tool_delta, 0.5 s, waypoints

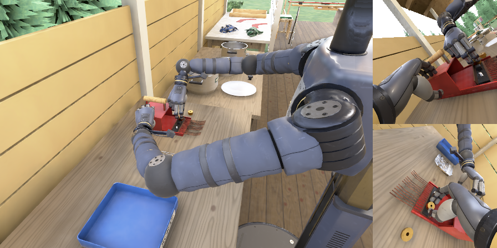R -28 582 909, -1 100 -2, -25 -2 -97, 19, tips 16 29 124, 24 63 125, 6 64 125, -10 43 56, -22 42 51. L -155 561 840, -5 69 72, 3 72 -69, 48, tips 15 -15 124, 21 -78 125, 4 -78 125, -12 -79 122, -28 -81 109. Base. Camera 628, 0 57 82, 100 0 0

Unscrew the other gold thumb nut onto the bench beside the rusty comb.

R500500500501498605513t499494500i500507500m500506500r500497508l500498504 L500512510496501498486t500501500i500502500m501520496r500499500l500500500 B500500500
